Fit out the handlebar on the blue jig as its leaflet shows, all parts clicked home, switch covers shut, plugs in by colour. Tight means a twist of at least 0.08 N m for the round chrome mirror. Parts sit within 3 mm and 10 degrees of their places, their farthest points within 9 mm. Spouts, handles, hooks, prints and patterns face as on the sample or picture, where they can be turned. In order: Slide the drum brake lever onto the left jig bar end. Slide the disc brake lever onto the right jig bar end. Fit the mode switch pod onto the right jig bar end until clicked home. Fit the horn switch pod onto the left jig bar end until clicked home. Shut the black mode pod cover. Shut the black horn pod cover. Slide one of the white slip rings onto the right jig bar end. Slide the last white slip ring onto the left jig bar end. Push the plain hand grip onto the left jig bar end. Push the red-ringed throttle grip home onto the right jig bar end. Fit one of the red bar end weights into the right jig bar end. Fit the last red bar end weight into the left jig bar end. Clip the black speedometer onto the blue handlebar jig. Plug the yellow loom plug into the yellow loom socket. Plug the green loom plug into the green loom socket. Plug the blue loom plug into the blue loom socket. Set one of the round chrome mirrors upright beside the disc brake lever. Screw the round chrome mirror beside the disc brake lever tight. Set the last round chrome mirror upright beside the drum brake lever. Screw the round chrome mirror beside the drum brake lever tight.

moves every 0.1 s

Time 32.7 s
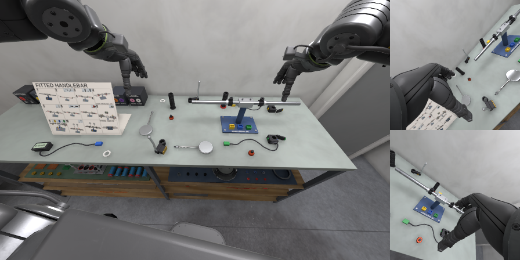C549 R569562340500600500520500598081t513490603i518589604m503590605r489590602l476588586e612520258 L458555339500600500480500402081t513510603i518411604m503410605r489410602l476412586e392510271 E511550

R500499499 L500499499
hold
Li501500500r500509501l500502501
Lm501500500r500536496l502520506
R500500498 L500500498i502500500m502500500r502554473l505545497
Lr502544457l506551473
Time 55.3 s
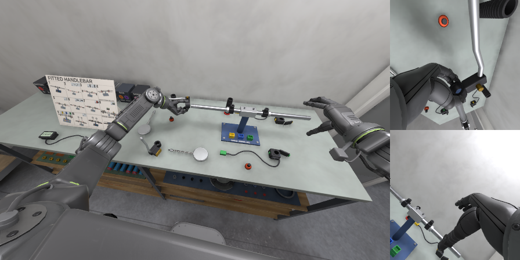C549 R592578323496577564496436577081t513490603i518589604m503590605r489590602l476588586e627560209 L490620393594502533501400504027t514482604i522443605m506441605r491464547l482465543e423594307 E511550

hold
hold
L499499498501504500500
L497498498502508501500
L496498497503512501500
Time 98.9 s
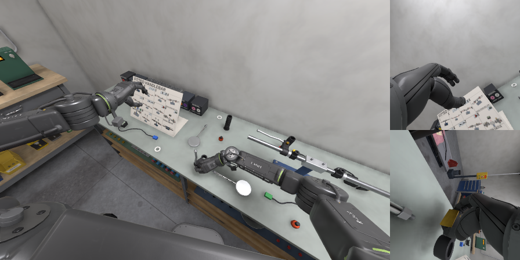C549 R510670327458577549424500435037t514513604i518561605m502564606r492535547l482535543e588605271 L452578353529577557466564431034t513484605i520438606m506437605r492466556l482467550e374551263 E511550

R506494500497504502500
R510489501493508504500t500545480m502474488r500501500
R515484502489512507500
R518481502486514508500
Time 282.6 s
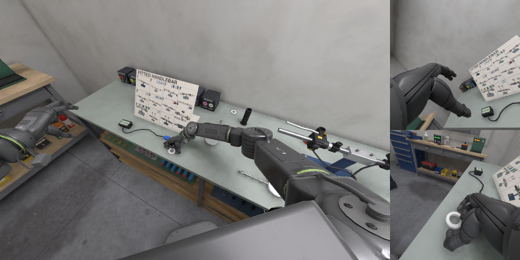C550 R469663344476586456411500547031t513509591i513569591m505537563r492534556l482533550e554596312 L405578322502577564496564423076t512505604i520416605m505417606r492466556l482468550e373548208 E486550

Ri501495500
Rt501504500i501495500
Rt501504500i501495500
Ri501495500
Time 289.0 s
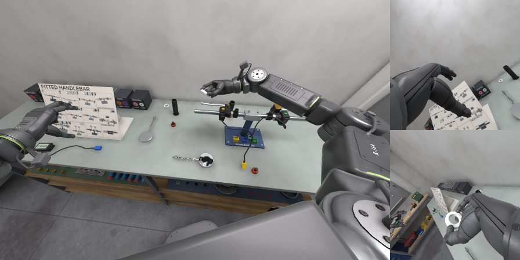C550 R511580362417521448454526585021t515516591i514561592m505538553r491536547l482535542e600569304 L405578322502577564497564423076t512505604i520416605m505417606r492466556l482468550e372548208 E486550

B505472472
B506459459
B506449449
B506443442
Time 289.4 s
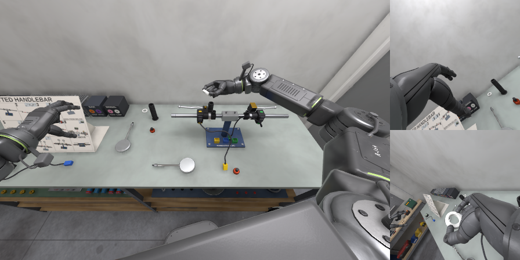C550 R513580361417520448454526585021t515516591i514561592m505538553r491536547l482535542e598569303 L406578322502577564496564423076t512505604i520416605m505417606r492466556l482468550e370549204 E486550

B506441440
B506443442
B506449447
B505457456
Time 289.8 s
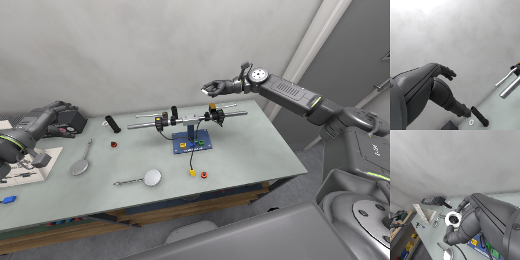C550 R511580361417520448454526585021t515516591i514561592m505538553r491536547l482535542e597568302 L405577322502577564496564423076t512505604i520416605m505417606r492466556l482468550e369548204 E486550

Rt500511497 B504468467
B503481480
hold
hold
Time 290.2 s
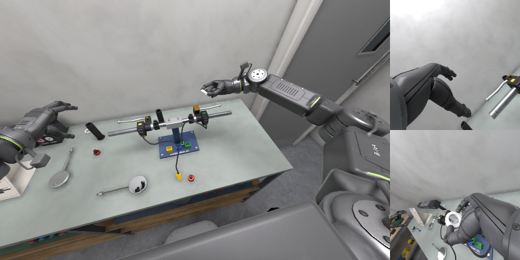C550 R510580361417520448454526585021t515516591i514561592m505538553r491536547l482535542e600568302 L404577322502577564496564423076t512505604i520416605m505417606r492466556l482468550e371548207 E486550

hold
hold
hold
hold
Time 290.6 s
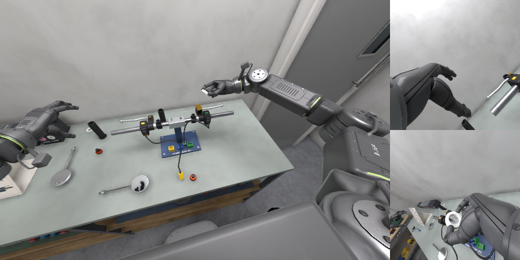C550 R511580361417520448454526585021t515516591i514561592m505538553r491536547l482535542e602569302 L405578322502577564496564423076t512505604i520416605m505417606r492466556l482468550e372548208 E486550

Rt499511497
hold
hold
hold
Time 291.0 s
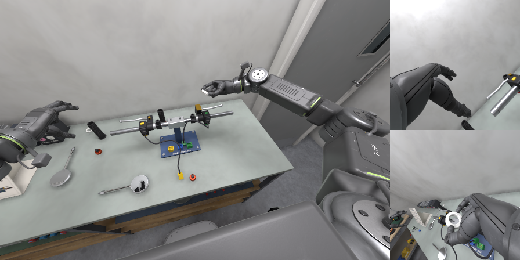C550 R511580361417520448454526585021t513516591i514561592m505538553r491536547l482535542e602569302 L405578322502577564496564423076t512505604i520416605m505417606r492466556l482468550e372548208 E486550

hold
hold
R511498502496503502500
R521496505492507504500
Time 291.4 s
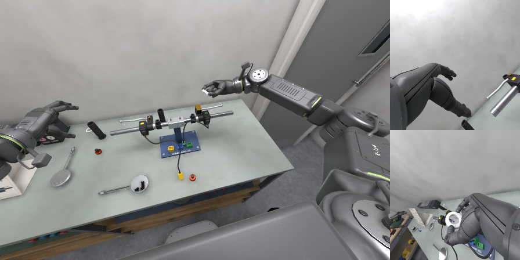C550 R513580362416518449455527585021t513516591i514561592m505538553r491536547l482535542e602569302 L405578322502577564496564423076t512505604i520416605m505417606r492466556l482468550e372548208 E486550

R531494508488510506500
R537493510486512507500e515505483
R540496511484513508500e514508483
R541501512484514508500e513511482
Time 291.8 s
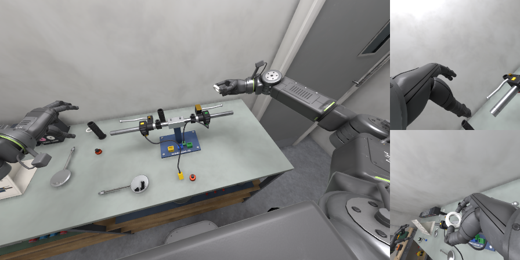C550 R524578366408504460464538585021t513516591i514561592m505538553r491536547l482535542e607569297 L405578322502577564496564423076t512505604i520416605m505417606r492466556l482468550e372548208 E486550

R540507512484514508500e511513483
R540513512484514508500e509515484
R540520512484514509500e507518484
R540527512484514509500e505519485
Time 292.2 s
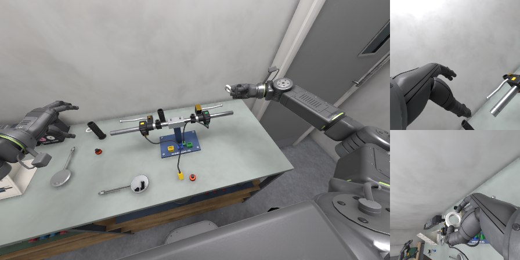C550 R538582371404488476473551582021t513516591i514561592m505538553r491536547l482535542e610574291 L405578322502577564496564423076t512505604i520416605m505417606r492466556l482468550e372548208 E486550

R540534512484514508500e502523486
R540541512484513508500e498528487
R539547511485512507500e493534489
R537551511486512507500e488537491
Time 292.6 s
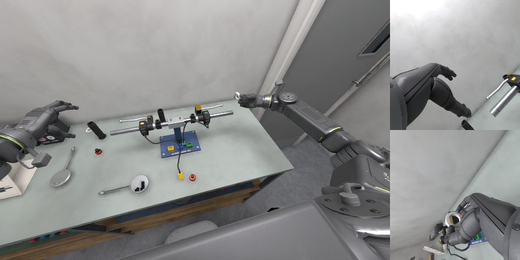C550 R551595375403477494480563575021t513516591i514561592m505538553r491536547l482535542e610583286 L405578322502577564496564423076t512505604i520416605m505417606r492466556l482468550e372548208 E486550

R535554510487511507500e482539493
R531556509488511507500e479537496
R519555506487511507500
R504551502487511506500
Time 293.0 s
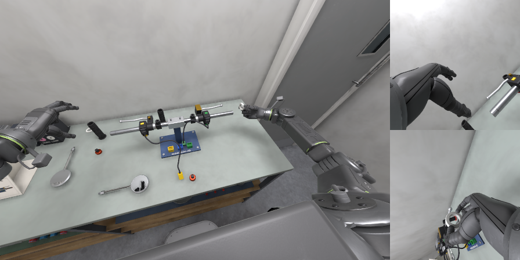C550 R561614379405469510483572568021t513516591i514561592m505538553r491536547l482535542e604595284 L405578322502577564496564423076t512505604i520416605m505417606r492466556l482468550e372548208 E486550

R487535498490509505500
R476517494493506503500e494517489
R479505493
R487500495
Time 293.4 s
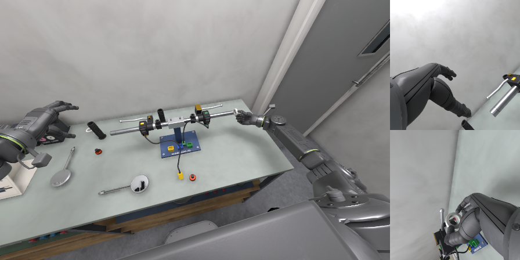C550 R555620378408467519485576563021t513516591i514560592m505538553r491536547l482535542e602601281 L405578322502577564496564423076t512505604i520416605m505417606r492466556l482468550e372548208 E486550

hold
hold
hold
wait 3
R500499500
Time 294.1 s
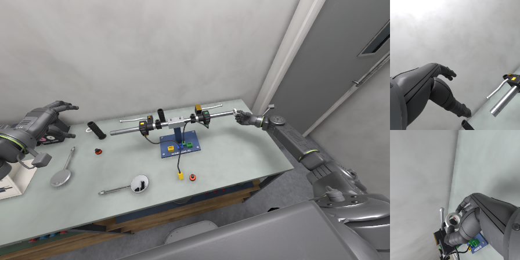C550 R554620378408467519485577563021t513516591i514560592m505538553r491536547l482535542e602601281 L405578322502577564496564423076t512505604i520416605m505417606r492466556l482468550e372548208 E486550

hold
hold
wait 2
R499499498500501502500
R499500498499503504500
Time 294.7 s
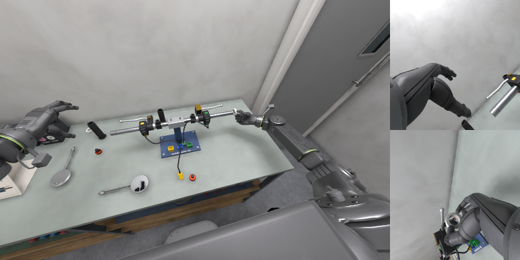C550 R554620378408466519485577563021t513516591i514560592m505538553r491536547l482535542e602601281 L405578322502577564496564423076t512505604i520416605m505417606r492466556l482468550e372548208 E486550

R498500498499504505500
R496500498499503504500
R494500497
R493500497
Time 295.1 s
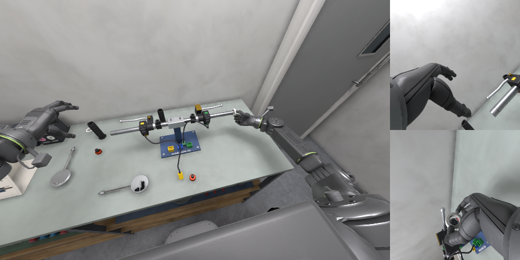C550 R553620378410462523484576562021t513516591i514560592m505538553r491536547l482535542e601603279 L405578322502577564496564423076t512505604i520416605m505417606r492466556l482468550e372548208 E486550

R493499497
R493499497
R493499497
R494499497
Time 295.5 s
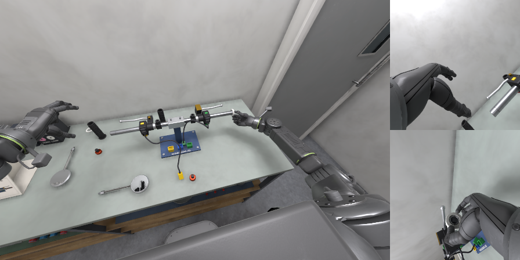C550 R550620377410462523484576562021t513516591i514560592m505538553r491536547l482535542e601603279 L405578322502577564496564423076t512505604i520416605m505417606r492466556l482468550e372548208 E486550

hold
hold
hold
R487499496
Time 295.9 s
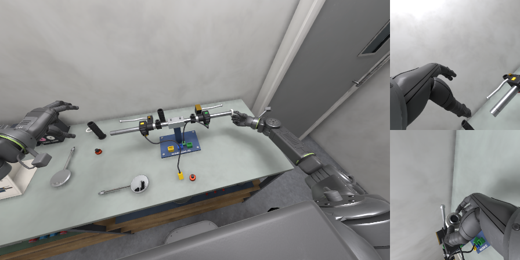C550 R549620377410462523484577562021t513516591i514560592m505538553r491536547l482535542e601603279 L405578322502577564496564423076t512505604i520416605m505417606r492466556l482468550e372548208 E486550

R475499493
R464500490
R461499489
R459499489
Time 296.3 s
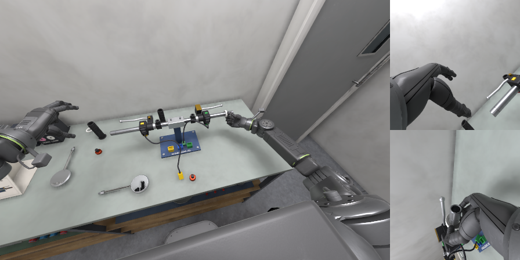C550 R540620375410462523484577562021t513516591i514560592m505538553r491536547l482535542e600605278 L405578322502577564496564423076t512505604i520416605m505417606r492466556l482468550e372548208 E486550

R460499490
R461499490
R463499490
R469500491e496500506
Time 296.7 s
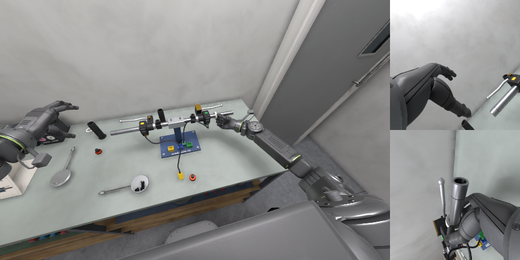C550 R526620372410462523484576562021t513516591i514560592m505538553r491536547l482535542e598607279 L405578322502577564496564423076t512505604i520416605m505417606r492466556l482468550e372548208 E486550

R476500493e497499506
R486499495e498499504
R494499497
hold
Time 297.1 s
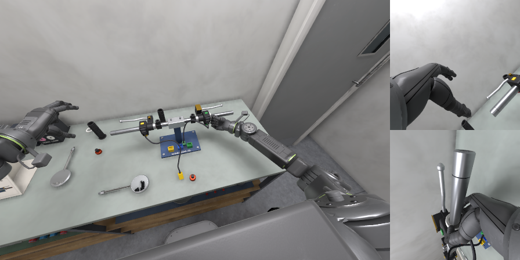C550 R520620371410462523484576562021t513516591i514560592m505538553r491536547l482535542e597607280 L405578322502577564496564423076t512505604i520416605m505417606r492466556l482468550e372548208 E486550

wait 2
Rt500508497i501492497
Rt500503499i500497499
Rt500499500i500501500
Rt500498500
Rt500497500i500502500
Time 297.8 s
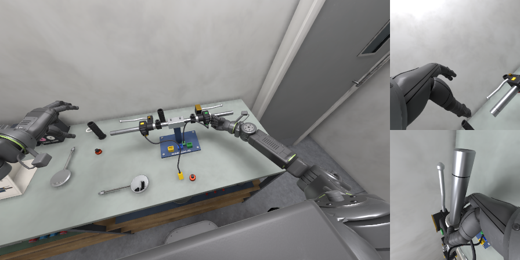C550 R520620371410462523484576562023t513515591i514561591m505538553r491536547l482535542e597607280 L405578322502577564496564423076t512505604i520416605m505417606r492466556l482468550e372548208 E486550

Rt499497500i499503500
Rt498495500i499507500m500500502r500499501l500500501
Ri499507500m500499505r500497503l500499503
Rt500497500m500498506r500500504l500498505
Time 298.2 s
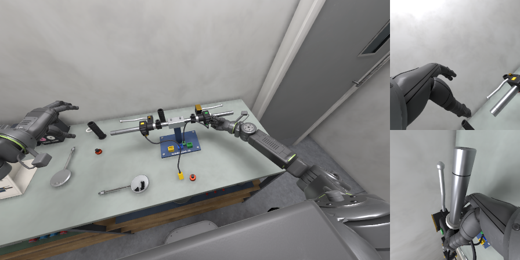C550 R520620371410462523484576562031t512510591i513568591m505537556r492534549l481534544e597607280 L405578322502577564496564423076t512505604i520416605m505417606r492466556l482468550e372548208 E486550

Rm500499506r500499503l500499503
Rm500500505r500500505
Rl501499502
Rr500500504l501499503
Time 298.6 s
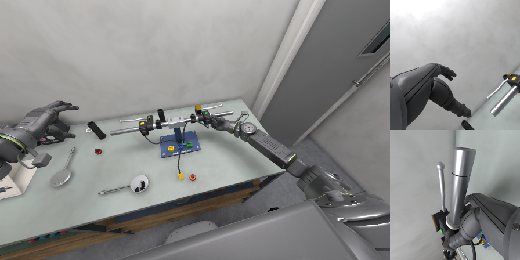C550 R520620371410462523484576562032t512509591i513569591m505536562r492534554l482533547e597607280 L405578322502577564496564423076t512505604i520416605m505417606r492466556l482468550e372548208 E486550

hold
R502501498
R510508493l500500501
R519515487
